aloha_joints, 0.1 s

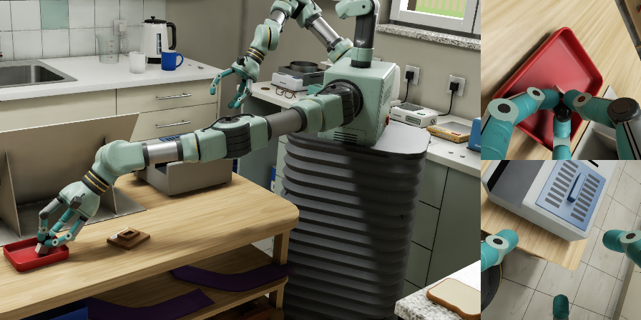R joints 130 14 -108 120 103 -49 156, 414 101 222, 32 48 -82, 85 -52 4, 89, tips 0 -53 147, 45 26 147, -45 26 147. L joints 78 64 -85 28 -116 47 11, 536 848 43, 43 54 -72, 45 56 69, 11, tips 0 12 146, 10 -5 146, -16 -8 146. Torso joints 321. Base. Camera -274 1824 703, 32 -88 -35, -93 -36 6
[1.370, 1.113, -1.491, 0.489, -2.026, 0.828, 0.200, 0.08, 0.000, 0.012, 0.146, 0.010, -0.005, 0.146, -0.016, -0.008, 0.146, 2.271, 0.244, -1.887, 2.102, 1.801, -0.850, 2.723, 0.63, 0.000, -0.053, 0.147, 0.045, 0.026, 0.147, -0.045, 0.026, 0.147, 0.321, 0.000, 0.000, 0.000]

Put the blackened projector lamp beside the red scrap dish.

[1.375, 1.113, -1.492, 0.487, -2.027, 0.833, 0.195, 0.10, 0.000, 0.014, 0.146, 0.012, -0.007, 0.146, -0.018, -0.009, 0.146, 2.271, 0.244, -1.887, 2.102, 1.801, -0.850, 2.723, 0.63, 0.000, -0.053, 0.146, 0.046, 0.026, 0.147, -0.045, 0.026, 0.147, 0.321, 0.000, 0.000, 0.000]
